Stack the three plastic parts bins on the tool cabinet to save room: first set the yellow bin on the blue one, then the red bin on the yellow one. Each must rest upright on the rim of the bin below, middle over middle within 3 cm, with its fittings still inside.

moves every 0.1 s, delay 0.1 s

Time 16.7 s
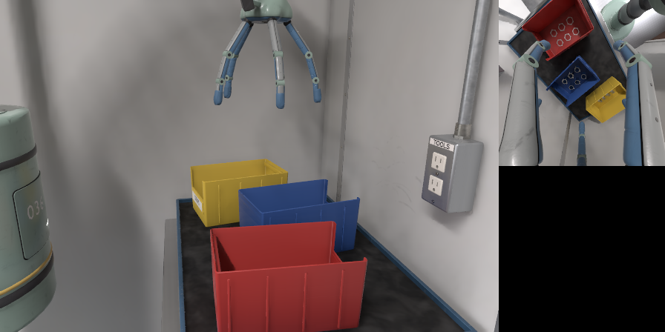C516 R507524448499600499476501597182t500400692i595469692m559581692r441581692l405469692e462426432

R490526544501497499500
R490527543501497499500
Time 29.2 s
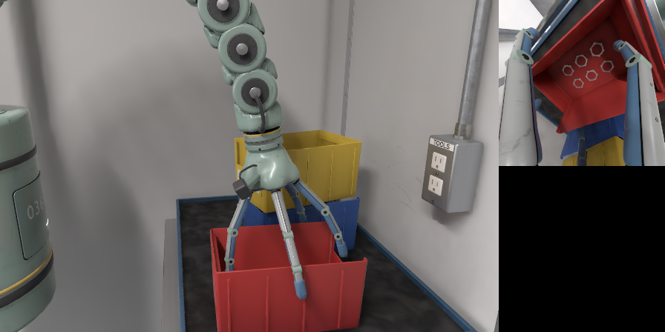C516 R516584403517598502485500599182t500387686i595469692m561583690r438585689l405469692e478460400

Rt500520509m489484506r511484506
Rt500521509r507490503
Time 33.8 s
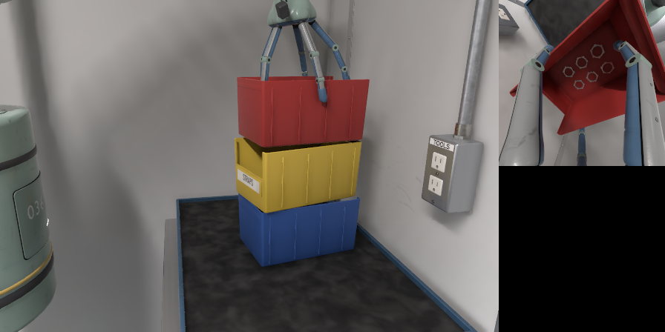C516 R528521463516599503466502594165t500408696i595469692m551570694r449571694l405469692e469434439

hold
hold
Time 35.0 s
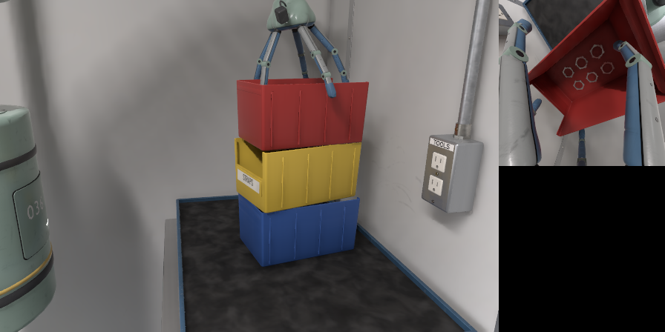C516 R528522462516599503466502594182t500371676i595469692m567593685r432593685l405469692e469434439

hold
R500491500
R501481500
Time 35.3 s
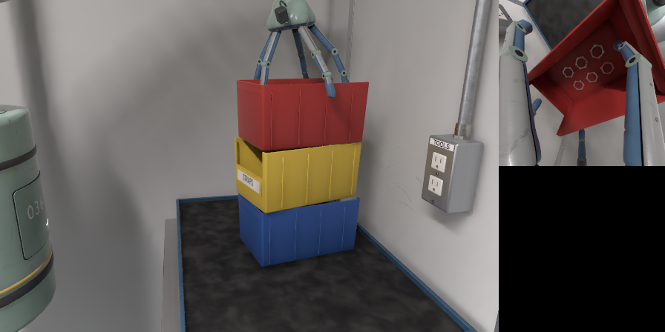C516 R528520462516599503466502594182t500371676i595469692m568593685r432593685l405469692e469433439

R500469500
R498462499500500501500
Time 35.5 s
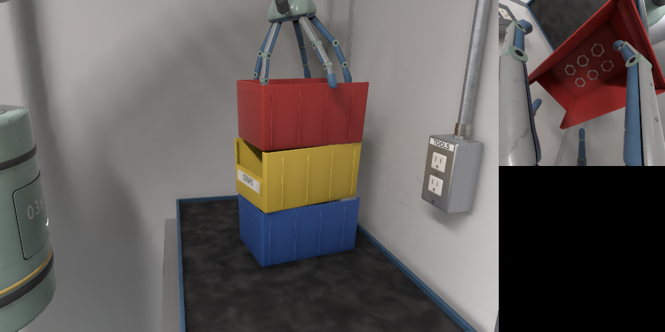C516 R528514462516599503466502594182t500371676i595469692m568593685r432593685l405469692e468431438

R494460497
R487466494
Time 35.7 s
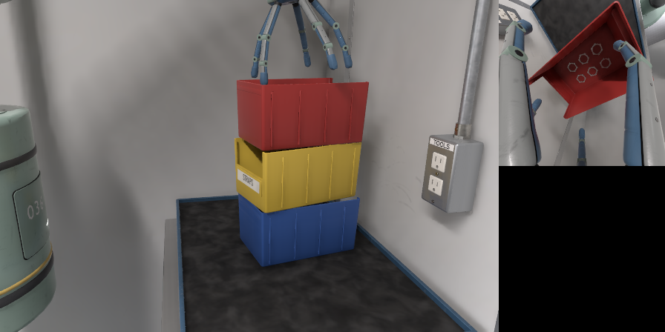C516 R527505462516599504466502594182t500371676i595469692m568593685r432593685l405469692e467428437

R476475491500499501500
R467485488
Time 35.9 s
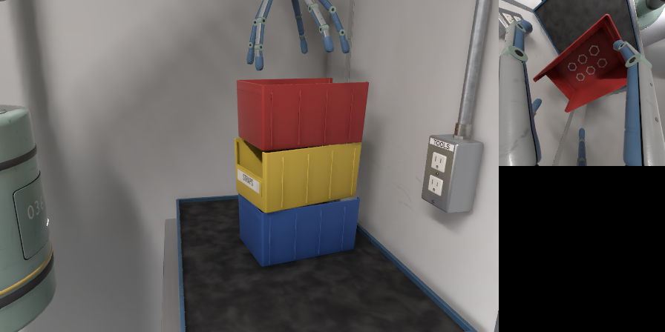C516 R522500460516599504465502594182t500371676i595469692m568593685r432593685l405469692e463422436

R460490484
R456490482
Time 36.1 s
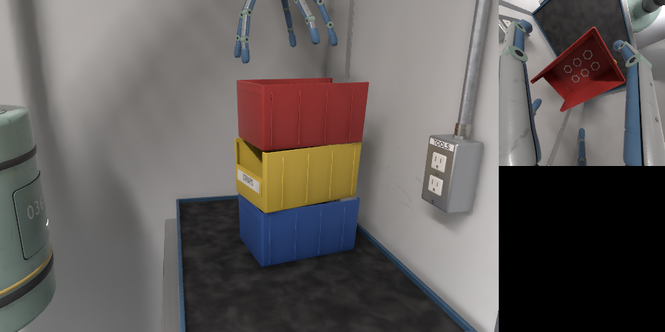C516 R514498457516599504465502594182t500371676i595469692m568593685r432593685l405469692e454415433

R454490482e454476495
R454490482499500501500
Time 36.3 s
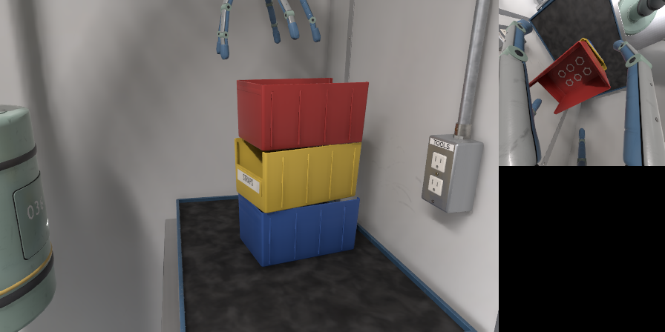C516 R504495453517598505465502594182t500371676i595469692m568593685r432593685l405469692e443409431

R457492481
R460491486
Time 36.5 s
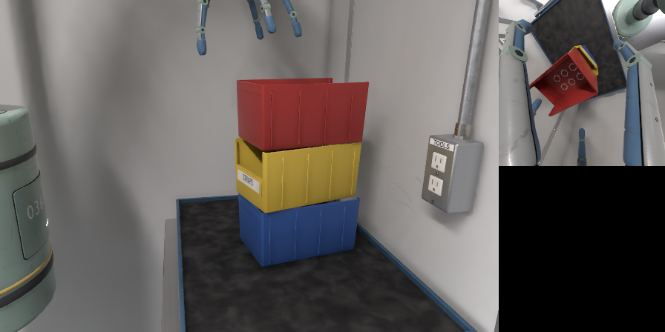C516 R495494448517598504465502594182t500371676i595469692m568593685r432593685l405469692e433405430

R468493488
R477495492
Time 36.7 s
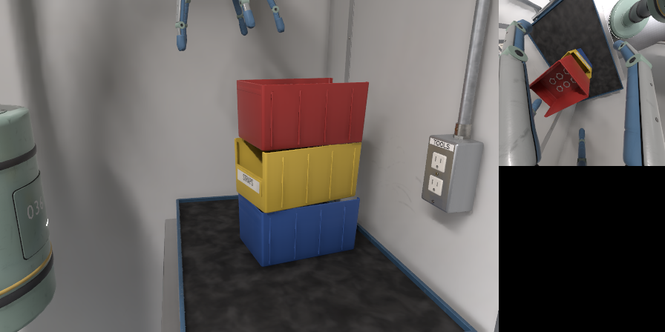C516 R487492445517598504465502594182t500371676i595469692m568593685r432593685l405469692e426402428

R488497496
R496499498
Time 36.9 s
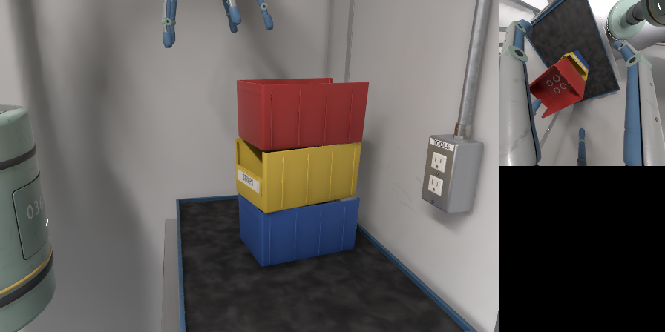C516 R484491444516599504465502594182t500371676i595469692m568593685r432593685l405469692e423401427

hold
hold
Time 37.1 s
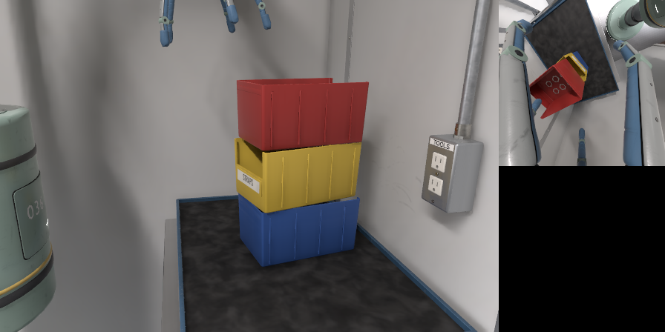C516 R484491444516599504465502594182t500371676i595469692m568593685r432593685l405469692e423401427

hold
hold
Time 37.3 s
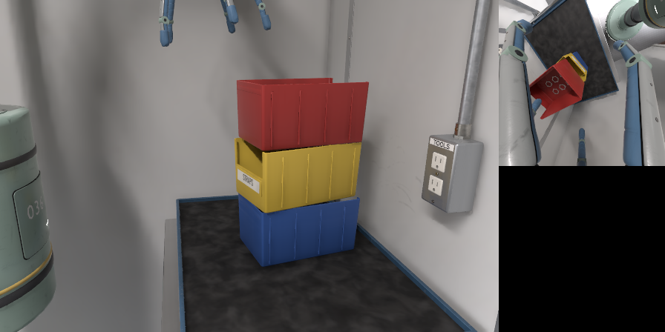C516 R484491444516599504465502594182t500371676i595469692m568593685r432593685l405469692e424401427

hold
hold
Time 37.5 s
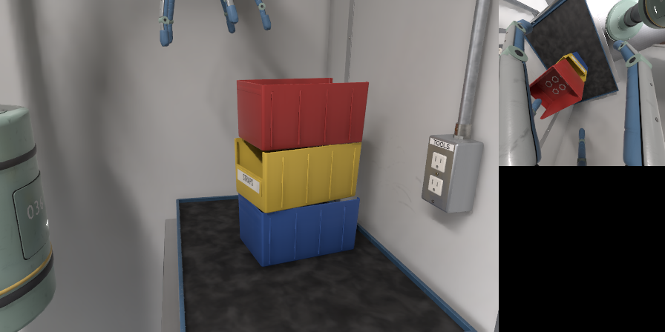C516 R484491444515599504465502594182t500371676i595469692m568593685r432593685l405469692e424401427

hold
hold
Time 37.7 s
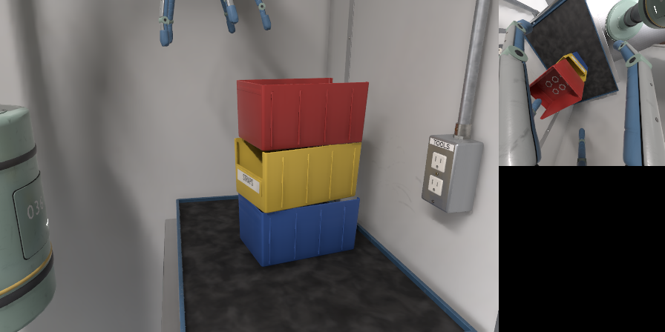C516 R484491444515599504465502594182t500371676i595469692m568593685r432593685l405469692e424401427

hold
hold
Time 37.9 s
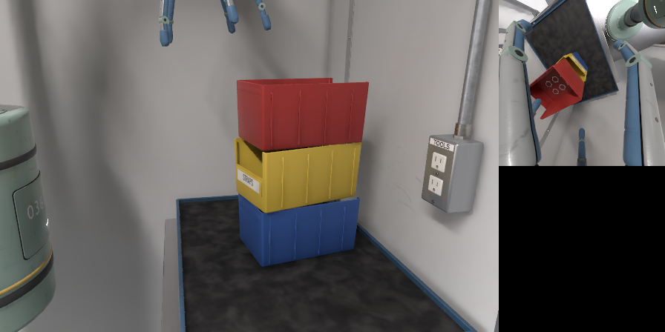C516 R484491444515599504465502594182t500371676i595469692m568593685r432593685l405469692e424401427

done
